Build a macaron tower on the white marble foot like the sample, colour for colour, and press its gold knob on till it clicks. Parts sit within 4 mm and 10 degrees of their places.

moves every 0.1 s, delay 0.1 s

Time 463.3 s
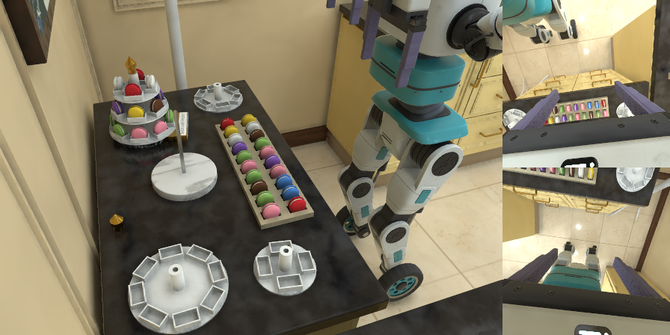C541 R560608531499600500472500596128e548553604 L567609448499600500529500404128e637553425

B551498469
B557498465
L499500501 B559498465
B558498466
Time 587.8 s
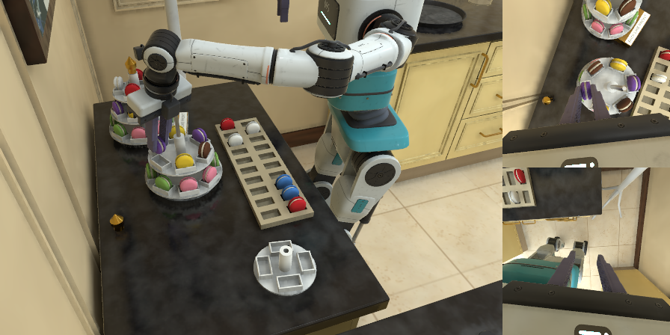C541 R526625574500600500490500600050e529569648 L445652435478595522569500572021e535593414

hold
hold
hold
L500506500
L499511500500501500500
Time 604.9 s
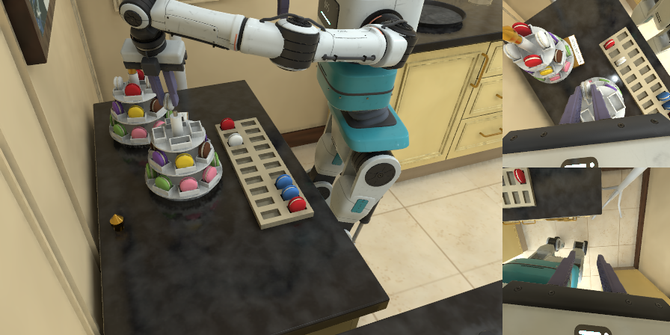C541 R526625574500600500490500600050e529569648 L449635461502595531600500492021e521587432

L489488470499481500500
L495496467499482500500
L499504468500483501500
L501514478500489501500
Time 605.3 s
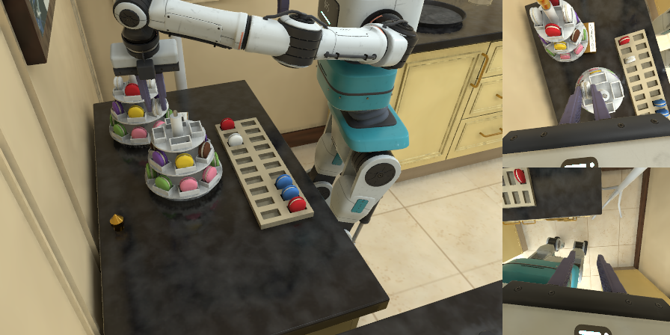C541 R526625574500600500490500600050e529569648 L445632447494595530598500520021e522585432

L501520490500495500500
L500515498
hold
hold
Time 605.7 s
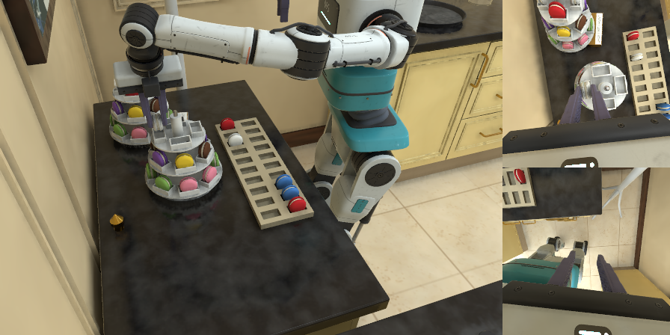C541 R526625574500600500490500600050e529570648 L446638443491595530596500528021e525588426

hold
hold
L499505500
L499511499
L500514499
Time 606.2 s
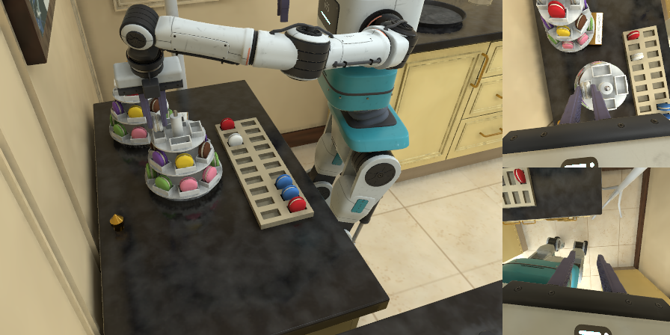C541 R526625574500600500490500600050e529570648 L445640443491595530596500528021e525589425

L500512500500500500510
L500507500
hold
hold
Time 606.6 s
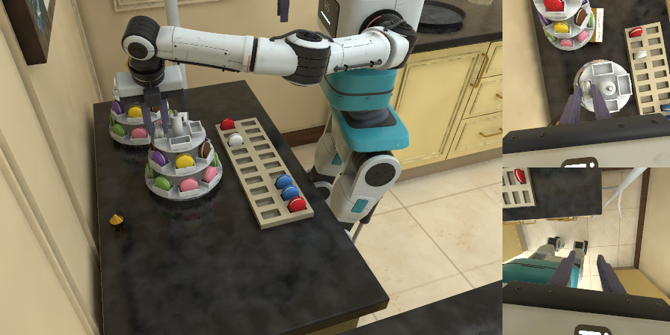C541 R526625574500600500490500600050e529569648 L445644443491595530596500528031e526591424

hold
hold
L500489500
L501477499
L506466495499497500500
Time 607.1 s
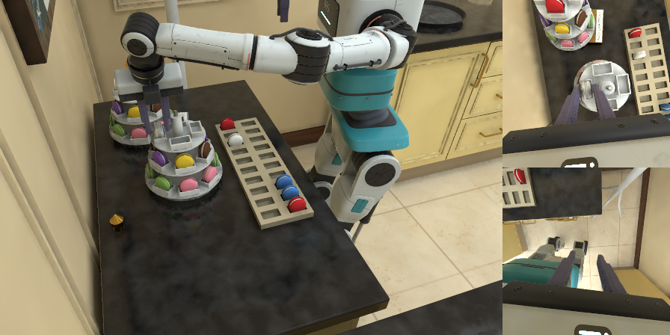C541 R526625574500600500490500600050e529570648 L445641442491595530596500528031e525590425

L512463490498492499500
L519473483498487499500e521483483
L525488478498484499500
L528500477498483498500
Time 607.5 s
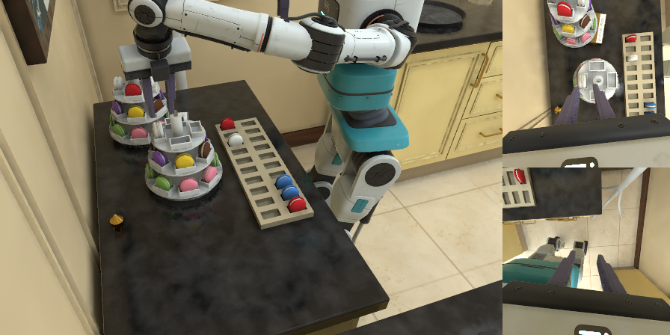C541 R526625574500600500490500600050e529569648 L453628436487596525590500544031e534582418

L529506480497483498500
L530511485497482498500
L530513488498482497500
L531515489498483497500
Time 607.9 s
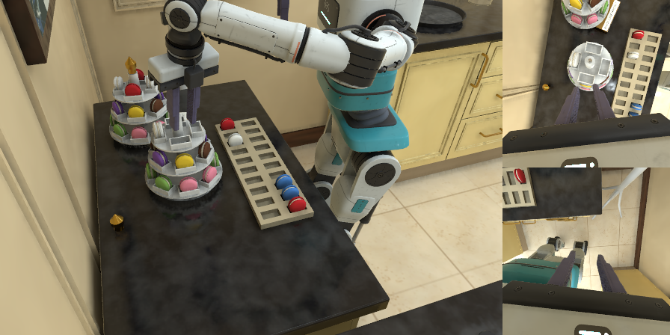C541 R526625574500600500490500600050e529570648 L466632428484597517574500567031e549585407

L531517490498483497500
L532518491498482497500
L532518492498482496500
L532518493498482496500
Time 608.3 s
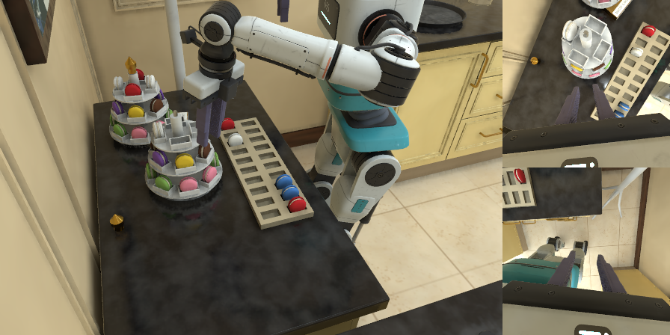C541 R526625574500600500490500600050e529570648 L480639424485598509554501584031e562590401

L532519492499483496500
L533519492499483496500
L533518493499482496500
L532518493499482496500
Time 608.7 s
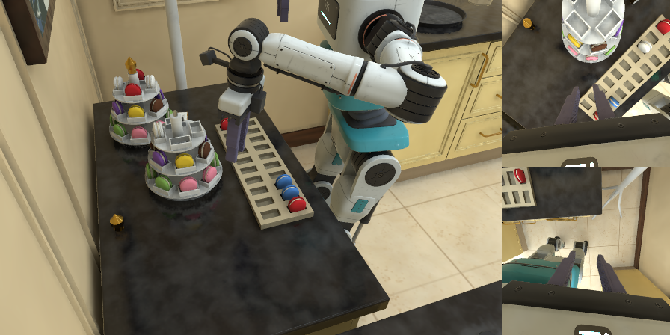C541 R526625574500600500490500600050e529570648 L495648421488599503529500596031e573596398

L532518493500483496500
L533519493500483496500
L533518493500482496500
L533518494500482496500
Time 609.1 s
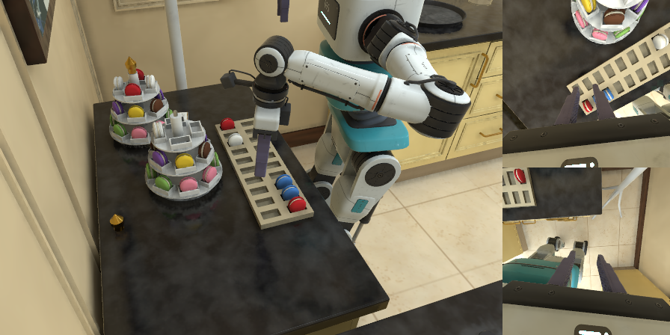C541 R526625574500600500490500600050e529570648 L509656418493600500502500600031e584603396

L533518493500483496500
L533518494500483496500
L531519494501483497500e525517505
L523520496501488497500e519516504
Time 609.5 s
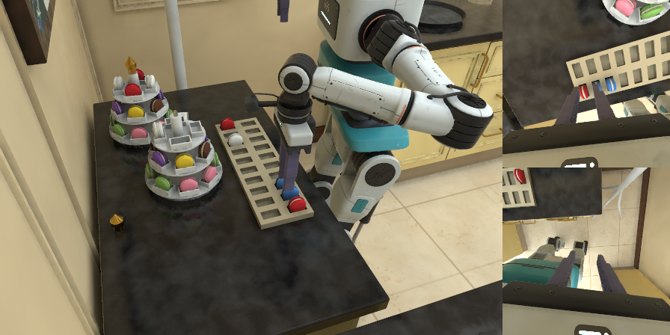C541 R526625574500600500490500600050e529570648 L522663416498600499479500598031e593607397

L513519498500493498500e511510503
L505513499500497499500e506502501
hold
L500500500
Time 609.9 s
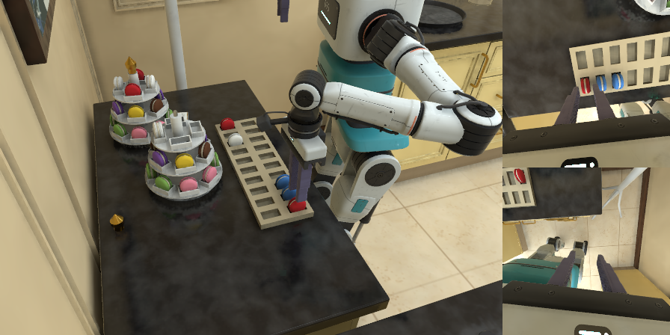C541 R526625574500600500490500600050e529569648 L527670415500600500469500595031e600612398

L500499500500500500500
L500501500
L500509499
L501517499
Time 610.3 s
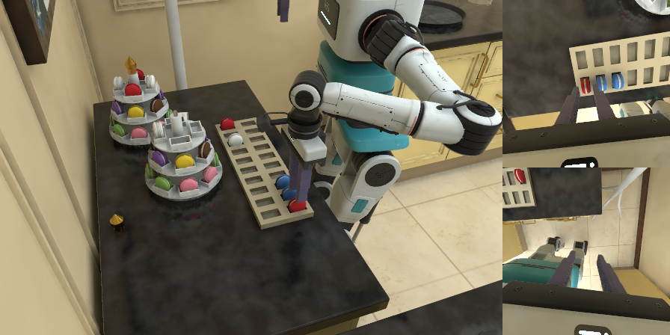C541 R526625574500600500490500600050e529570648 L527671415500600500469500595031e600612398

L501520499
L501518499
L500511499
hold
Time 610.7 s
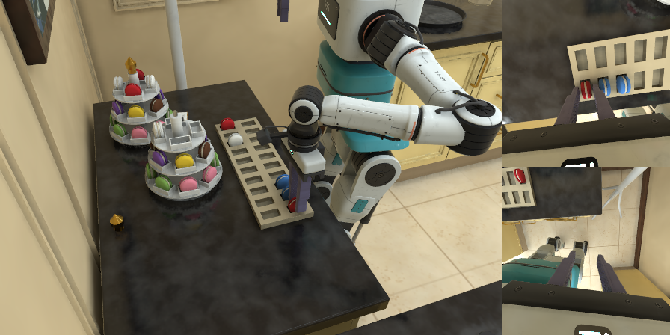C541 R526625574500600500490500600050e529570648 L527678414500600500469500595031e601612398

hold
L500499500500500500486
hold
hold
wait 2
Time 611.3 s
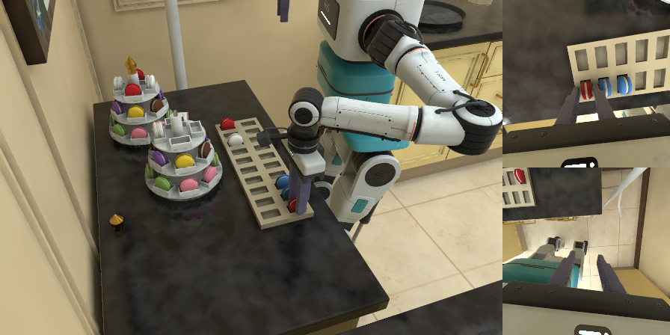C541 R526625574500600500490500600050e529570648 L527678414500600500469500595022e601612398

hold
hold
L500500500500500500494
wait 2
L500490500
L499478501
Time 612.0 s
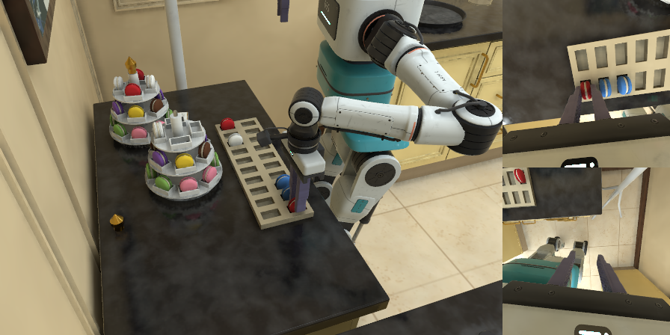C541 R526625574500600500490500600050e529570648 L527677414500600500469500595021e601612398

L495467502
L489461504500500501500
L476462507499500503500
L464467511498500504500
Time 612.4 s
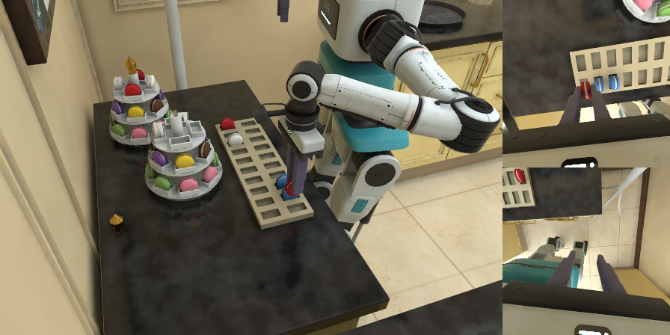C541 R526625574500600500490500600050e529570648 L522661416497600499469500595021e595608397

L458471513498501505500
L455473514498501506500
L455474514499501506500e465475503
L455474514498501506500
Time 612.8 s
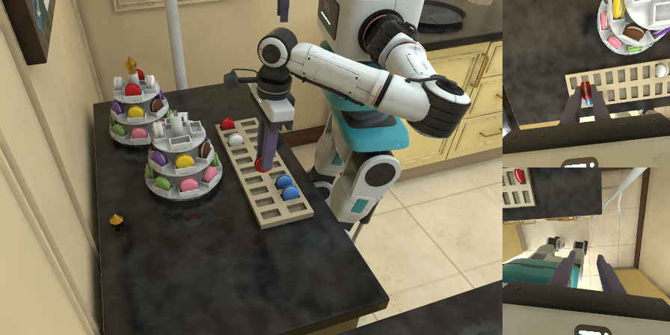C541 R526625574500600500490500600050e529569648 L502649422490599497470500596021e577598397

L455473513498501507500
L456474514498500507500
L455473514499500507500
L455473513498501506500
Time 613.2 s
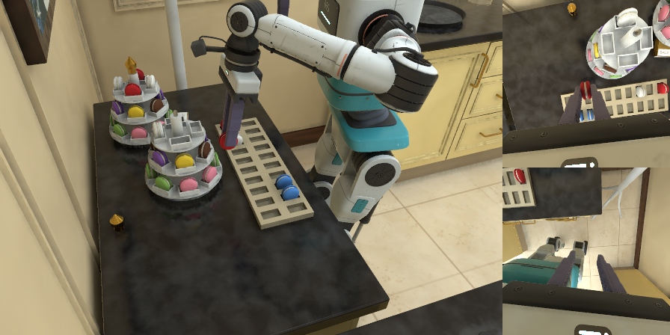C541 R526625574500600500490500600050e529569648 L483637428481598494471500596021e562588401

L455475514498501506500
L456481514498501507500e472484517
L461497512498501506500e478490514
L469513509499501505500
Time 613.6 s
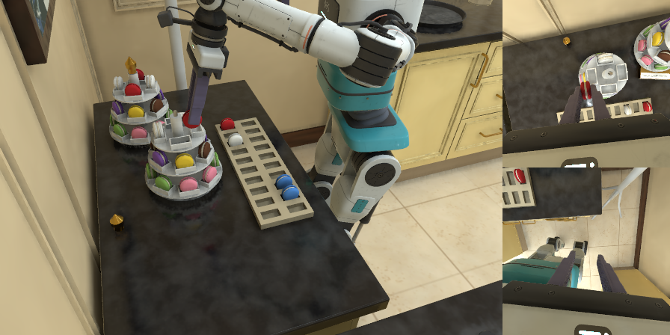C541 R526625574500600500490500600050e529569648 L464630434473596492472500596021e549581409

L482523505499500504500
L493524501
L499515500
hold
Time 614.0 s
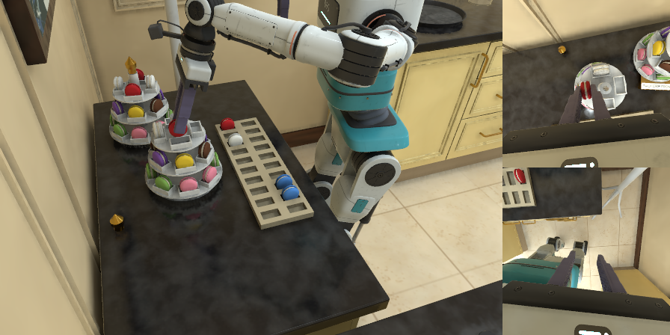C541 R526625574500600500490500600050e529569648 L459638435470595491472500596021e546584409

hold
hold
L502505499501500499500
L502510499
L501512499
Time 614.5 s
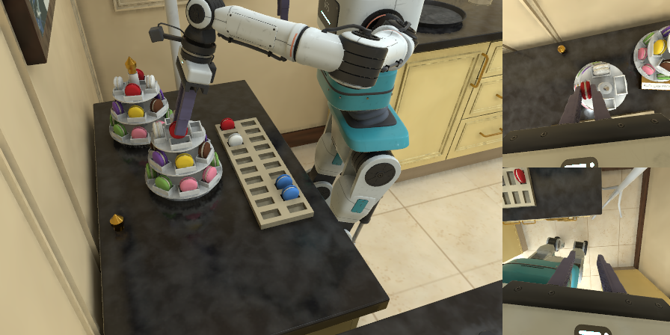C541 R526625574500600500490500600050e529569648 L459640435471595492472500596021e547585409

L500512500500500500510
L501508500
hold
hold
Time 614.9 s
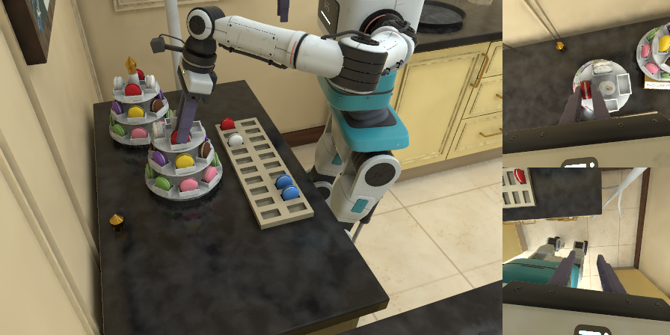C541 R526625574500600500490500600050e529569648 L459644435471595492472500596021e547586408

hold
hold
hold
hold
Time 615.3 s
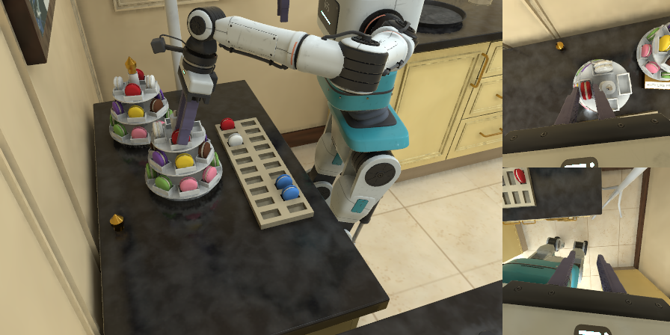C541 R526625574500600500490500600050e529569648 L460644435471595492472500596031e547586408

hold
hold
L500490500
L500479501
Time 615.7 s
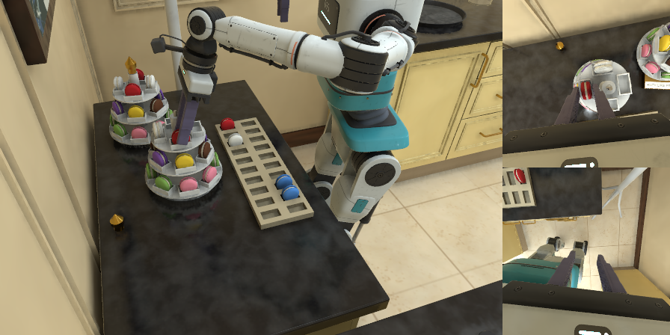C541 R526625574500600500490500600050e529569648 L460642435471595492472500596031e547586408

L504468505
L509464511
L519473521e505487502
L526487531e506489501
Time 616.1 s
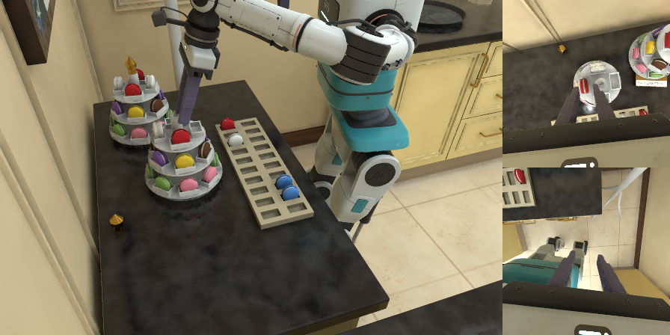C541 R526625574500600500490500600050e529569648 L464629440470595492472500596031e548581409

L526503537500499500500
L522515540
L516523541
L512527541
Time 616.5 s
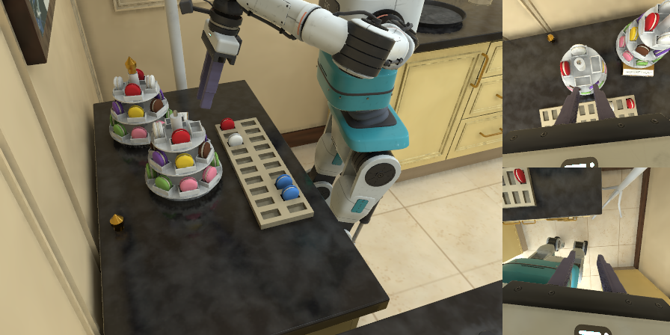C541 R526625574500600500490500600050e529570648 L473634457470595491471500596031e547579411

L510530540500499499500
L508530540e479498515
L508530540e478497518
L508530539
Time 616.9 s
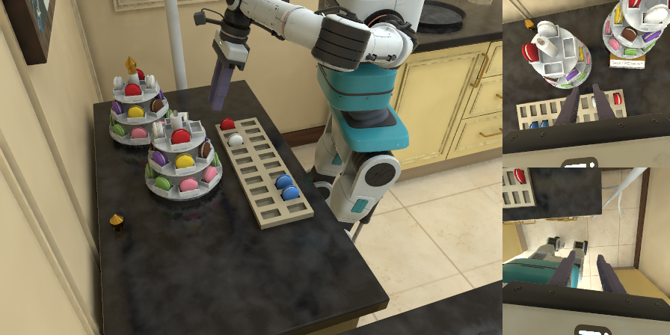C541 R526625574500600500490500600050e529569648 L477645473471595490470501596031e540579416

L508530539
L508530539501499501500
L508530539
L507529537500500500500
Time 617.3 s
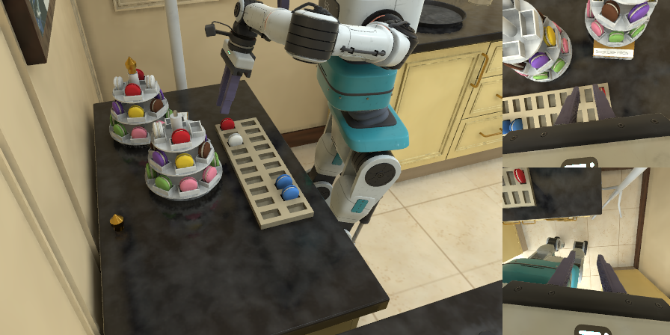C541 R526625574500600500490500600050e529569648 L481660492470595490469500595031e525581429

L504526525
L502522513
L502513504
hold
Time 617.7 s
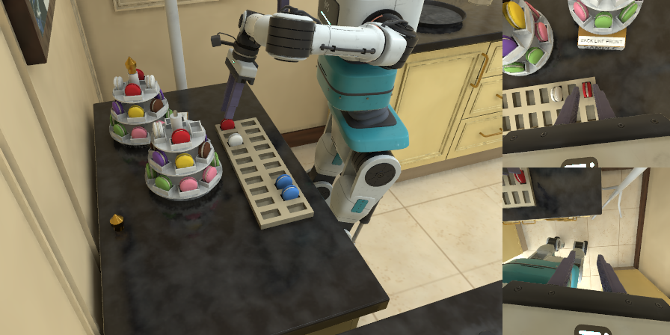C541 R526625574500600500490500600050e529570648 L482669499471595490469501595031e519585436

hold
hold
L499509500e499501501
L500518500
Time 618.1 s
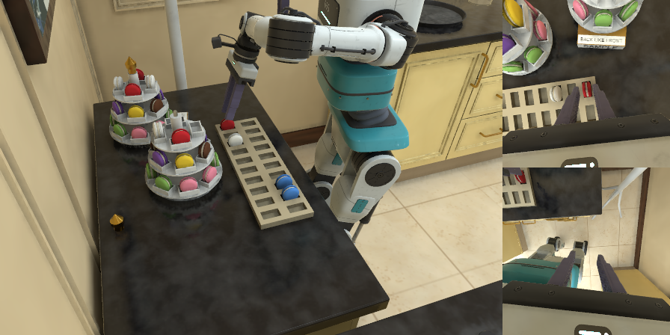C541 R526625574500600500490500600050e529570648 L482670499471595490470500595031e519585436

L500521500501500500500
L500518500
L500511500
hold
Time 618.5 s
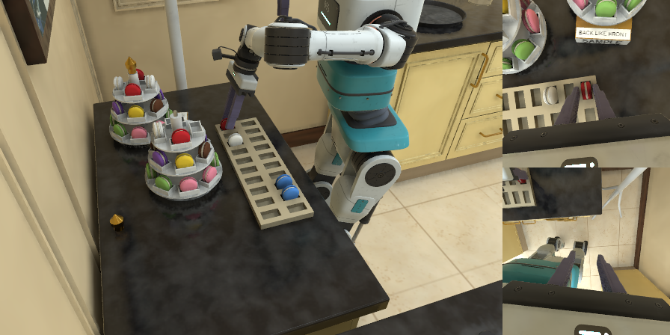C541 R526625574500600500490500600050e529570648 L482678499471595491469500595031e518589436

hold
L500500500500500500486
hold
hold
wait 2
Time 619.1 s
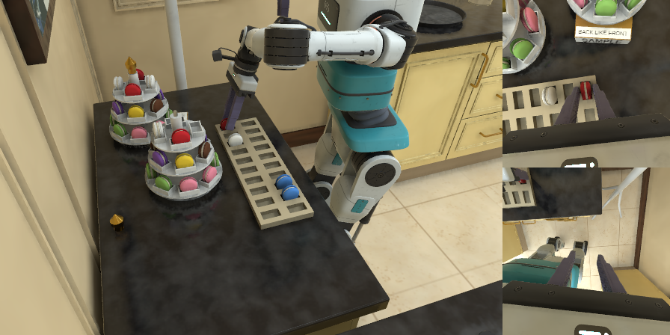C541 R526625574500600500490500600050e529570648 L482678499471595491469500595021e518589436

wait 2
L500499500500500500494
hold
L500500500
hold
L500499500
L500490500
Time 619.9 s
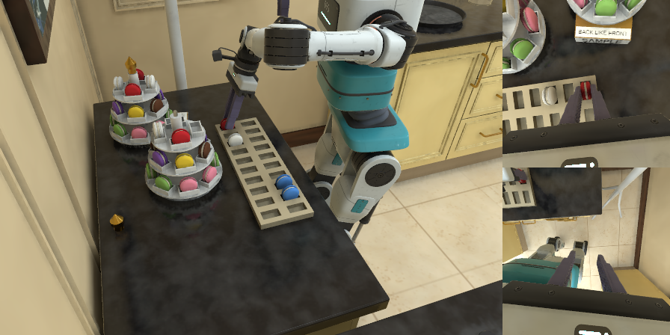C541 R526625574500600500490500600050e529570648 L482678499471595491469500595021e518589436

L500479499
L499468497
L496460494
L490459486e514480489
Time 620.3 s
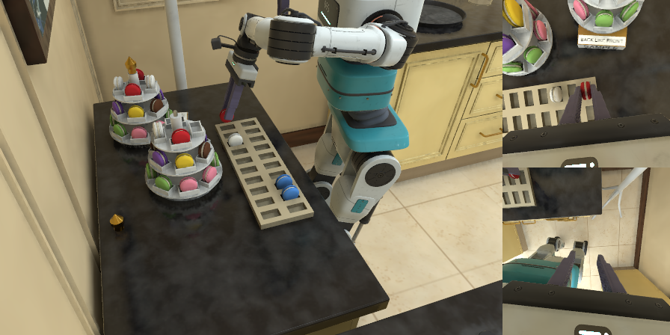C541 R526625574500600500490500600050e529570648 L481665498470595491470499595021e521583433

L485461478
L481462474
L480464471499501500500
L479464470
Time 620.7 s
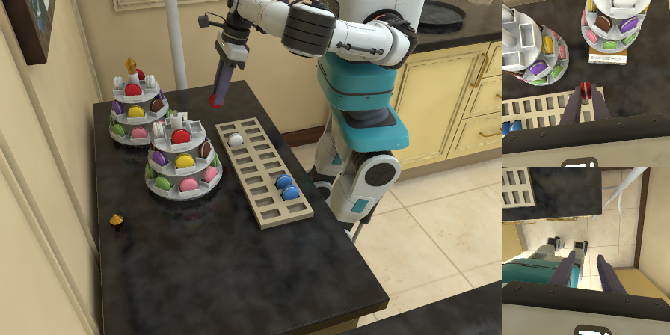C541 R526625574500600500490500600050e529569648 L474648487471595491470500595021e529578427

L479465470
L478467469
L478470467499501500500
L475475464
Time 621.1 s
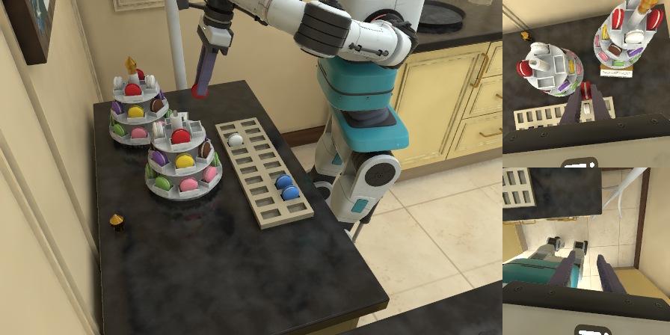C541 R526625574500600500490500600050e529569648 L466635475471595491471500596021e532576423

L474483463500501501500
L476500465e504504494
L480514470
L487521482
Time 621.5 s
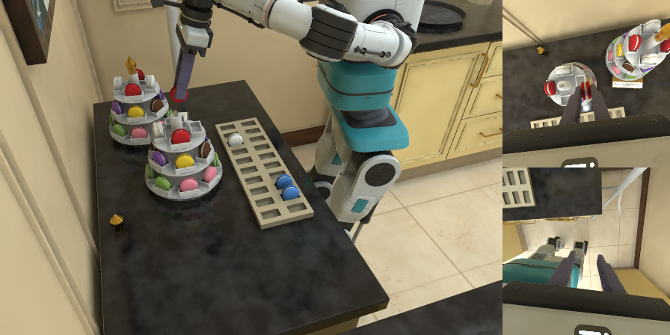C541 R526625574500600500490500600050e529569648 L455631460471595492472500596021e535577421

L495521493
L499513499
hold
hold
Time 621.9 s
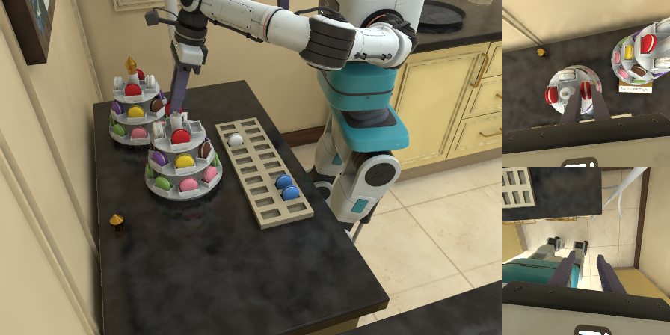C541 R526625574500600500490500600050e529569648 L453638456470595491472500596021e535580419

hold
L500505499
L500511499
L500513499
L500512500500500500510
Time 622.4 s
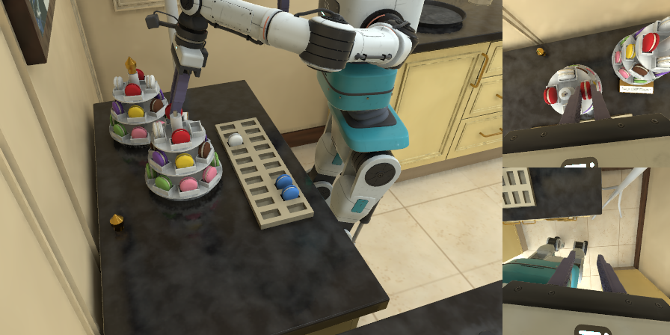C541 R526625574500600500490500600050e529569648 L453641456470595491472500596021e534582419

hold
L501502500
hold
L500500500
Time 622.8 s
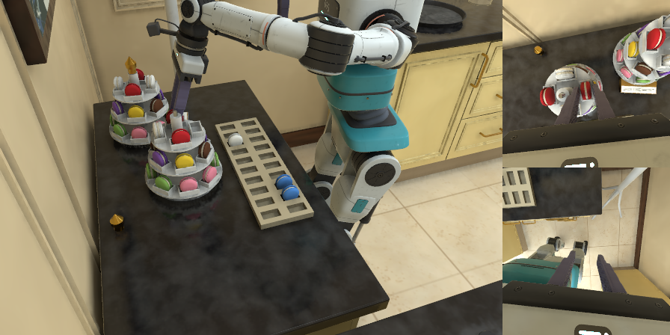C541 R526625574500600500490500600050e529569648 L453644456470595491472500596031e534583418

hold
hold
L500489500
L503479502
L515476510
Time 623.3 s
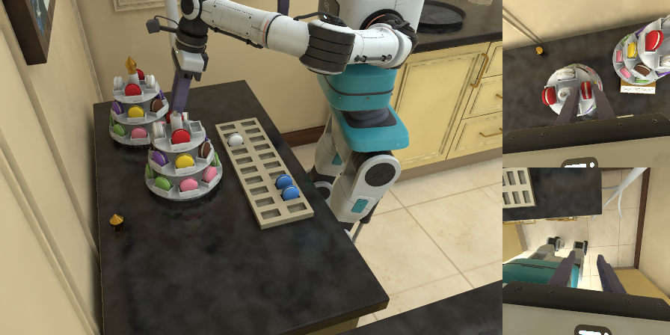C541 R526625574500600500490500600050e529569648 L453639456470595492472500596031e535581419

L527481518
L534496522
L538513524500499499500e508497495
L536527523
